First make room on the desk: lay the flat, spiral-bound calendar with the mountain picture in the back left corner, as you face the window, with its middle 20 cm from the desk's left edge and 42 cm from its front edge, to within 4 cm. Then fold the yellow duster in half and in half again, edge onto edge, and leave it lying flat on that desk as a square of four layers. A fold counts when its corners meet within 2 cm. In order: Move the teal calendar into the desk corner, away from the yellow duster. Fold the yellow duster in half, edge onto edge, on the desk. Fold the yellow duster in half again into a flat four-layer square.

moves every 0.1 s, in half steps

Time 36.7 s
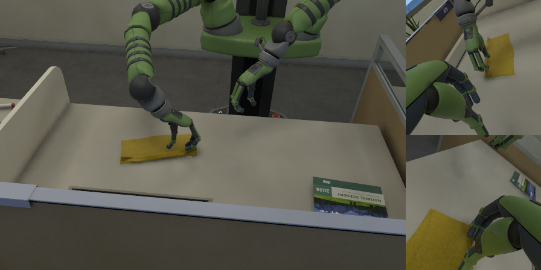C539 R484700485496600500600504500045t515511646i523571644m506571644e454625574 L540671504500600501582500557044t515488646i523430644m506430644e633566559

R504522481
R504520481
R503518485
R504514489
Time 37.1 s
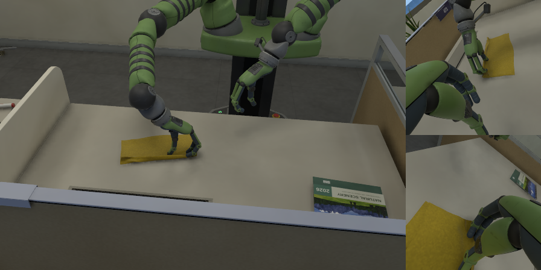C539 R484704481497600500600503501045t515511646i523571644m506571644e460629570 L540672504500600501582500557044t515488646i523430644m506430644e633566559

R503510493
R503506497
Ri501500500
R500502502m500500499
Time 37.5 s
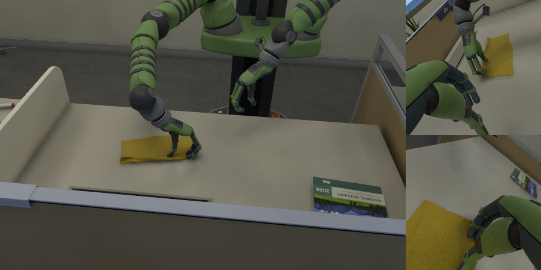C539 R484705480497600500600503501045t515510646i523570644m506571644e462630569 L540671504500600500582500557044t515488646i523430644m506430644e633566559

R500492502500498502500
R499480504500496502500i500501500
R491464508500492500500
R479456517500490500500
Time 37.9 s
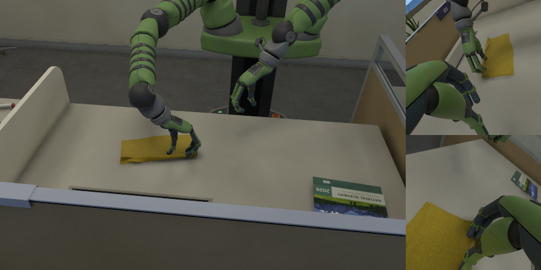C539 R483701481496600500600504504045t515511646i523571644m506571643e462629569 L541672504500600501582500557044t515488646i523430644m506430644e633566559

R463466526500490500500
R452480533500488500500
R446494536500488500500
R448496536500488500500
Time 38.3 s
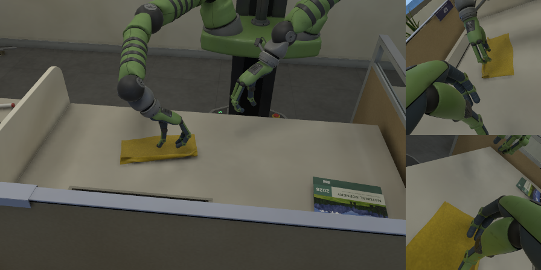C539 R474698486496600499599504512045t515511646i523571644m506571643e456626572 L540671504500600501582500557044t515488646i523430644m506430644e633566559

R455496530500492500500
R466496524500494500500
R483498514
R493498508
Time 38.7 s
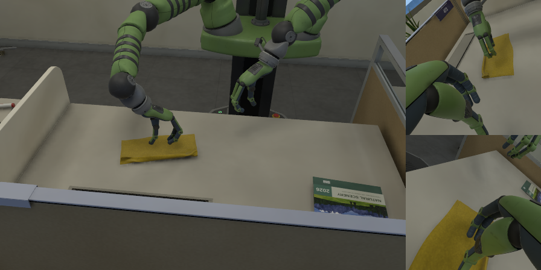C539 R468698490496600499599504515045t515511646i523571644m506571643e452625575 L540671504500600501582500557044t515488646i523430644m506430644e633566559

hold
hold
hold
R500512500
R496528501500502500500
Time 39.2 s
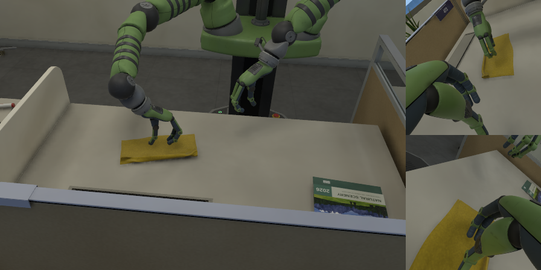C539 R468698490496600499599504515045t515511646i523571644m506571643e452625575 L540671504500600501582500557044t515488646i523430644m506430644e633566559

R496536501500504500500
R496532501
R500522502500502502500
R502514502
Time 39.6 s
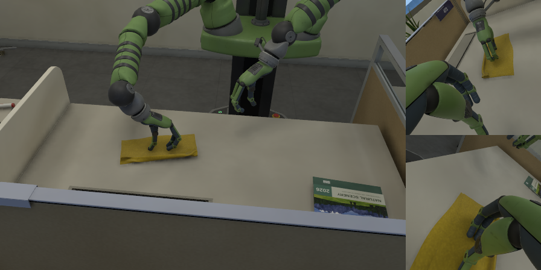C539 R467705489496600500599504513045t515511646i523571644m506571643e453629574 L540672504500600501582500557044t515488646i523430644m506430644e633566559

R502508502
hold
Rm500500501
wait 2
Rt500505500i500496500m500495500
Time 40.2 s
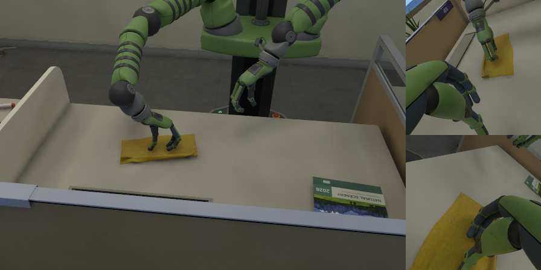C539 R467705489496600500599504513045t515510646i523570643m506570643e454629574 L541672504500600501582500557044t515488646i523430644m506430644e633566559

hold
R501504504t500505500i500496500m500495500
Rt500505500i500496500m500495500
Rt500505500m500495500
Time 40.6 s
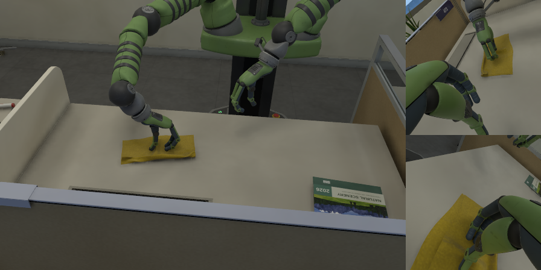C539 R467705489495600500599505513034t515515646i523564643m506563643e454629574 L540672504500600501582500557044t515488646i523430644m506430644e633566559

R501506504t500505500i500496500m500495500
Rt500505500i500496500m500495500
R503506503t500505500m500495500
Rt500501500i500496500m500495500
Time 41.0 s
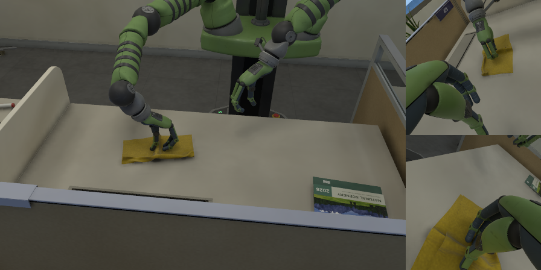C539 R467705489495600499599505513026t515518647i523560643m506557644e454629574 L540671504500600501582500557044t515488646i523430644m506430644e633566559

Rt500499500i500496500m500495500
Rm500495500
Ri500496500m500495500
Ri500496500m500495500
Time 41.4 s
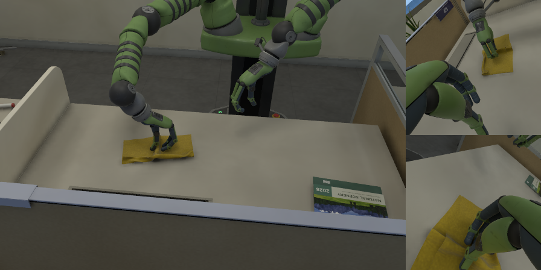C539 R467705489495600500599505513021t515517646i523555643m506550644e454629574 L541671504500600501582500557044t515488646i523430644m506430644e633566559

Ri500496500m500495500
Ri500496500m500495500
Ri500496500m500495500
R501504504i500496500m500495500
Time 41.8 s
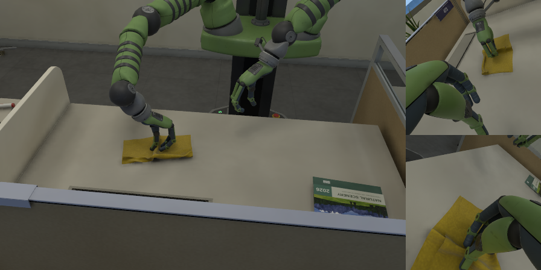C539 R467705489495600500599505513015t515517646i523550643m506544644e454629574 L541671504500600501582500557044t515488646i523430644m506430644e633566559

Ri500496500m500496500
Ri500496500
R500506502i500496500
Ri500495500
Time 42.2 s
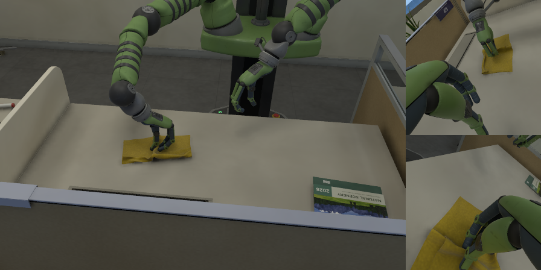C539 R467705489495600500599505513012t515517646i523546644m506541644e454629574 L540671504500600501582500557044t515488646i523430644m506430644e633566559

Ri500495500
R501506504t500505501i499498499m500498499
Rt500518501i497493496m500494497
Rt501530499i496488492m499491495
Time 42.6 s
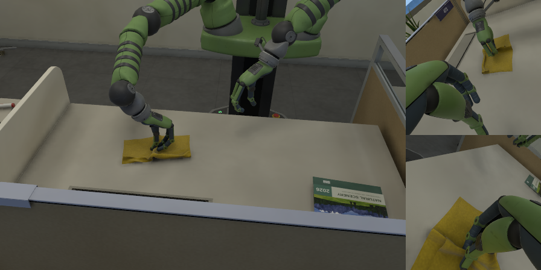C539 R467705489495600499599505513003t515520647i522540642m506538642e454629574 L540671504500600500582500557044t515488646i523430644m506430644e633566559

Rt502533498i496487492m499492495
R503506503t502532498i496487493
Rt502532497
Ri496486493
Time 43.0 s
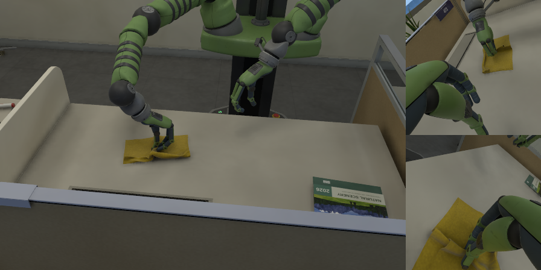C539 R467705489495600499599505513001t514523647i518541642m506538642e454629574 L540672504500600501582500557044t515488646i523430644m506430644e633566559

Ri499484491
hold
Rt502531498i497483491
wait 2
R501492504
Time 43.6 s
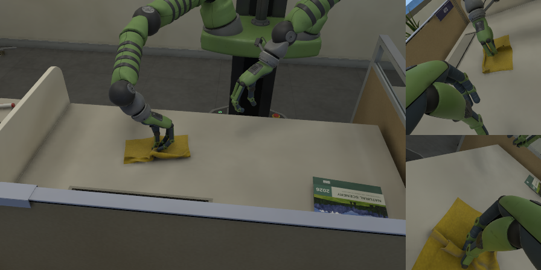C539 R467704489495600499599505513001t515524647i521540643m506539643e454629574 L541671504500600501582500557044t515488646i523430644m506430644e633566559

R501486504
R499470504500502498500
R499454504499502496500
R497436503
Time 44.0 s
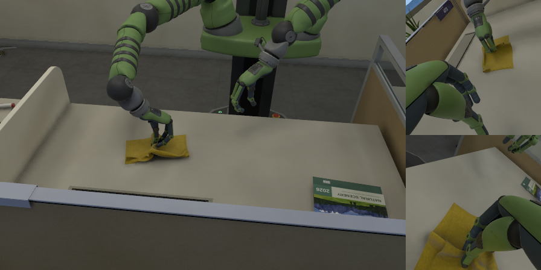C539 R467699489497600499599503512001t515524647i522540643m506539643e452626575 L540671504500600501582500557044t515488646i523430644m506430644e633566559

R497428503501500496500
R490422500
R484422501502500498500
R475424499500500498500
